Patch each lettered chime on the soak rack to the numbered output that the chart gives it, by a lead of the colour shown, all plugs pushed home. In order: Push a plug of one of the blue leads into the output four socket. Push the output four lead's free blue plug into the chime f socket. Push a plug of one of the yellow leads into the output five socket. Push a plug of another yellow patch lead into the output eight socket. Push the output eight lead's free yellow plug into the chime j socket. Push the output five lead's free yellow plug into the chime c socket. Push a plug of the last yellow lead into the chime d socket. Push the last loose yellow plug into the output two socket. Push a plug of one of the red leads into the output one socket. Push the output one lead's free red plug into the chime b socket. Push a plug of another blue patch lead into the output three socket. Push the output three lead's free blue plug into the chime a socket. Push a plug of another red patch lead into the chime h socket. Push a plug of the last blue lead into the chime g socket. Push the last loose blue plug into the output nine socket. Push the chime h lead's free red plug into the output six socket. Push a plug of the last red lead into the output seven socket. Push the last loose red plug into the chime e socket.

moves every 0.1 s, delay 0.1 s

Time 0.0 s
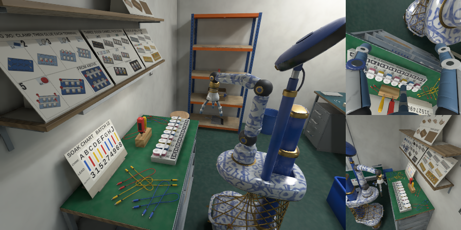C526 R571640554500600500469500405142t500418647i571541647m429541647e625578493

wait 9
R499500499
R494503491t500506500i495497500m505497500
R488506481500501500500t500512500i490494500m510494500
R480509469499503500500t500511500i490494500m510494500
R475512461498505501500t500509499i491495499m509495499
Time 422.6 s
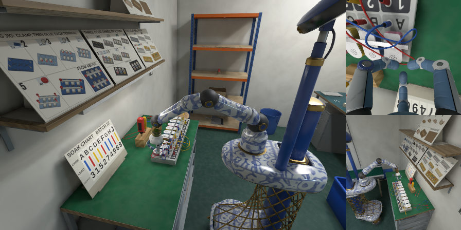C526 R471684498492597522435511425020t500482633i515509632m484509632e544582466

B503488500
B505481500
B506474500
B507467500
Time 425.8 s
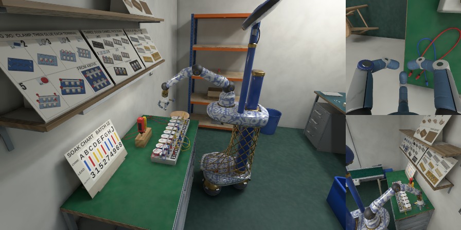C526 R477684669492597522434511426020t500482633i515509632m484509632e550582637

hold
hold
hold
hold
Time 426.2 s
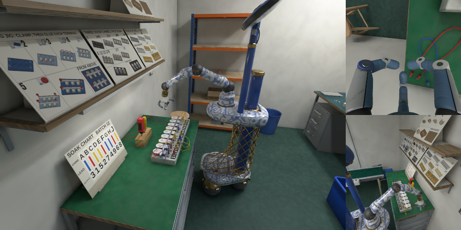C526 R477684670492597522434511426020t500482633i515509632m484509632e550582637

R493500500499511504500
R487500500498522509500
R486501500498529511500
R488500501497532512500
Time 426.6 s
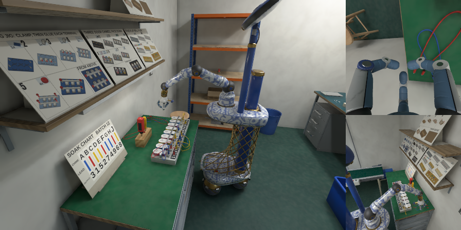C526 R472685670488597523416503445020t500482633i515509632m484509632e549585636

R490500501496533513500
R490500501496532514500
R490500501495532514500
R490500501494532514500
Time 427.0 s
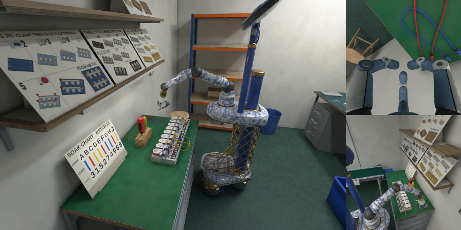C526 R467685670480595524402480495020t500482633i515509632m484509632e548587632

R490500501494532514500
R490501500493532514500
R490500500492532514500
R490500501492532514500
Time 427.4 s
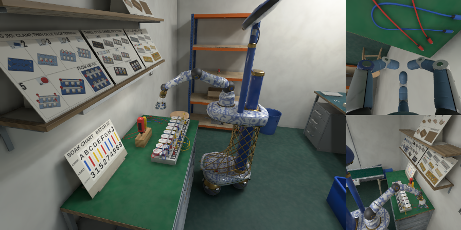C526 R463685670473593525413465536020t500482633i515509632m484509632e548589629

R490500501491531514500e499509489
R490501501491531514500
R490500501490531514500
R490500501490530514500
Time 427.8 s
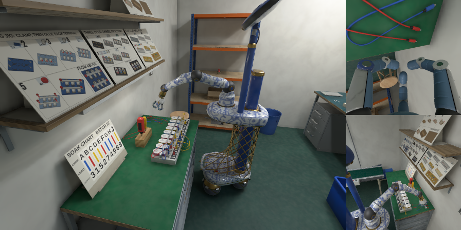C526 R459685671467591526447459574020t500482633i515509632m484509632e547593625

R490500500489530515500
R490501500489529515500
R490502501488529514500
R490504501489526513500
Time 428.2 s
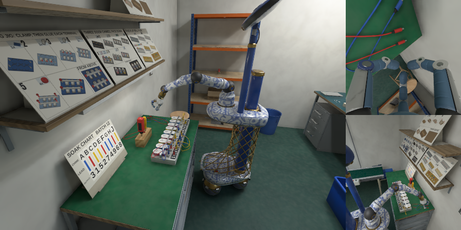C526 R454685671460587527492467594020t500482633i515509632m484509632e547596622

R492510500492518509500
R494513500496509505500
R496511500498503502500
R498505500
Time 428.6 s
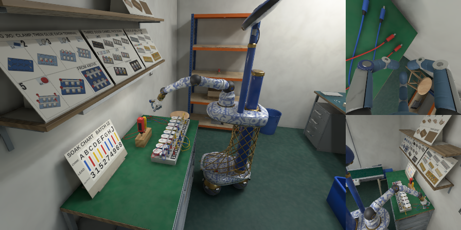C526 R452690671457586528511474596020t500482633i515509632m484509632e546601622

R500502500500500501500
hold
hold
R500499500
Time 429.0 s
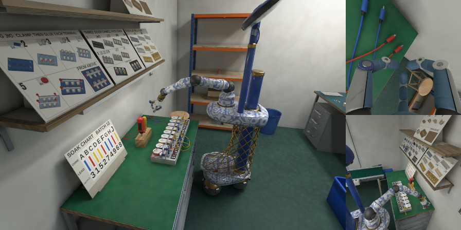C526 R451690671457586528511475596020t500482633i515509632m484509632e545601622

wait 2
R494510499500497500500
R487521498500494500500
R483528498500493500500
R484528498500492500500
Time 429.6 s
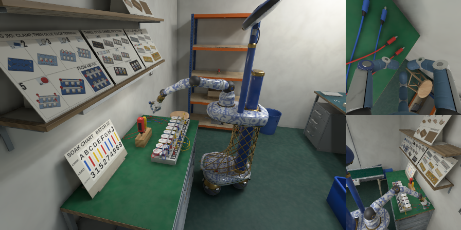C526 R448696670456586526506474596020t500482633i515509632m484509632e543608626

R489525499500493500500
R495521499
R498515499500498501500
R499512500
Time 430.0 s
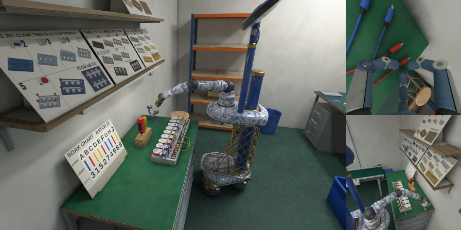C526 R444705670454586523499474597020t500482633i515509632m484509632e541615630

R500510500
R500509500
R501507500
hold
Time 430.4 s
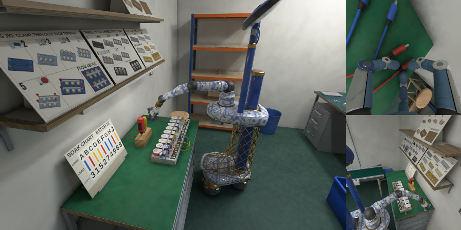C526 R444708669453585522498474597019t500483632i515509632m485510632e541617631

hold
Rm499499501
R500505501t500504501i496498500m503497501
hold
R500504501t500505500i496498500
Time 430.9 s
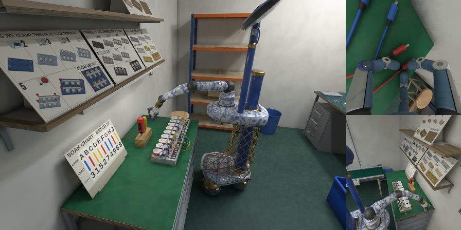C526 R444708669453586522498475597017t500484632i514508633m486510632e541617631

Rt500504500i496497500m504496500
R500502501t500504500i501500500
R500499500t500504500i501500500m502499500
R500495500t500504500m499500499
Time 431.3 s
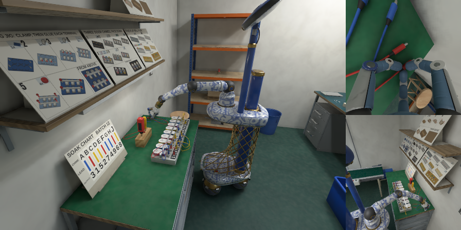C526 R444708670453586522498474597009t500489632i512507632m489507633e541617630

R500489500t500499500m501499499
R500483500t500501498i496498498m504497497
R500479500t500503497i493496496m508495496
R500477501t500505496i492496495m508495495
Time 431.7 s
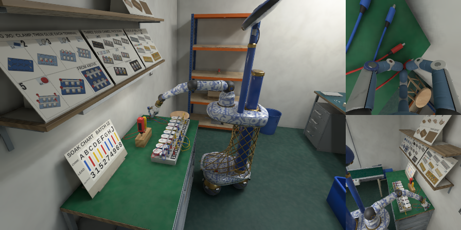C526 R444703669453586522498474597007t500490632i511506632m490506632e541612630

R500476500i495497497e503486496
R500481500t500506496i496498498m508495494e502490496
R501490500e501496496
hold
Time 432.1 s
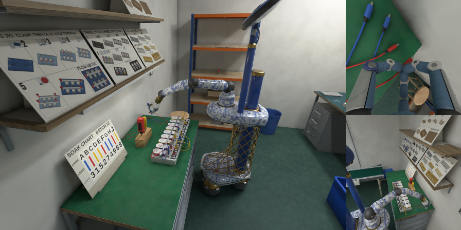C526 R444695670453586522498474597002t500491632i506504628m492506632e542607628

Rt500506497i497498499m508494494
hold
R501495499t500507496i497498498
R503485498i496497498m509493493
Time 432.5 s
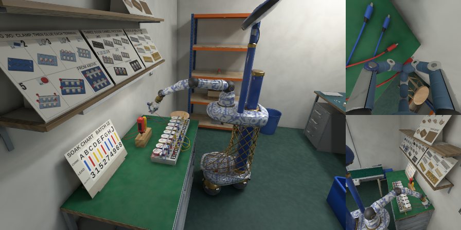C526 R444695670453586522498474597001t500491632i506504629m492507633e543607628

R507473495503497499500
R512464492507492497500
R516462489511487495500
R519464488515483493500
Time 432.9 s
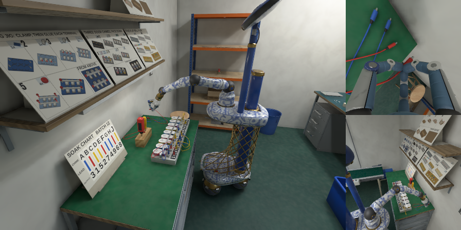C526 R447683667453585524491468594001t500491633i506504629m492507633e547596622

R521469486518481492500
R522473484519480491500
R524477483519480490500
R526479482519480490500
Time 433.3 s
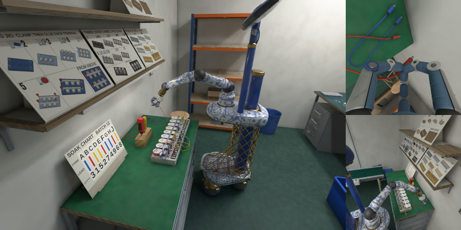C526 R456671661455583532462449577001t500491633i506504629m492507633e556585612

R527483481519481489500
R529485480520481489500
R529489480519481488500
R530491479519481487500
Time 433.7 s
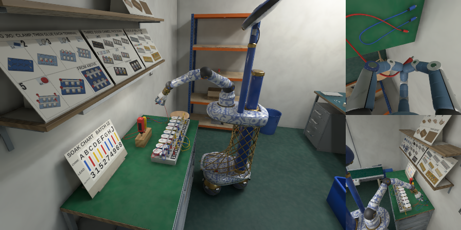C526 R468664653456580541436440548001t500491633i506504629m492506633e567579601

R530493479519481486500
R531495478519482486500
R531497478519482486500
R531498479519482486500
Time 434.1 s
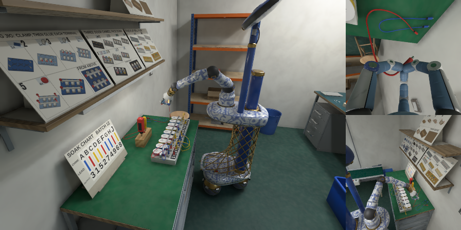C526 R480661645458576550417446512001t500491633i506504629m492506633e578578590

R531500479518483485500e529506475
R531501478518483484500
R531503478518484483500
R531505478518484483500
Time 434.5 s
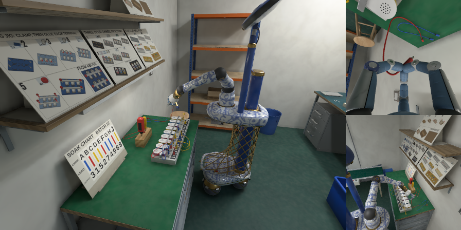C526 R493661636460571558409466478001t500491633i506504629m492506633e590579581

R531507479518484483500
R530509479518484482500
R529511480517485482500
R528513481517486482500
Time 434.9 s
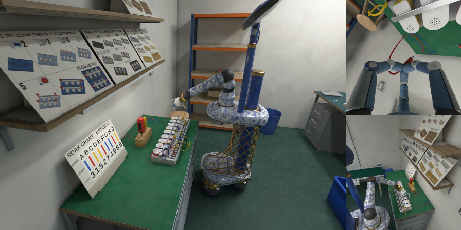C526 R506664627462565566412497452001t500491633i506504629m492506633e600582575

R528518481517486482500
R527523481516487482500
R524529483512490485500
R520534486508494489500
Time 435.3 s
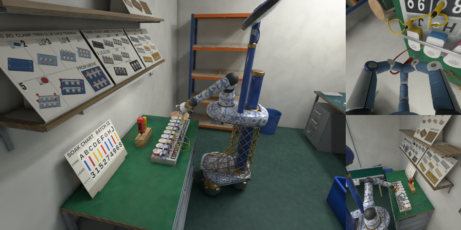C526 R517672620463558573427530439001t500491633i506504629m492506633e606588571

R514534491505497494500
R507528495e500521492
R502518498e499515495
R501510500
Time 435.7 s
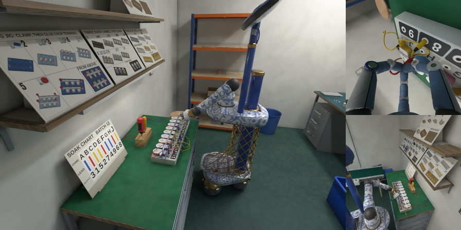C526 R522684616464555575432540439001t500491633i506504629m492506633e607597567

hold
hold
R500500500
hold
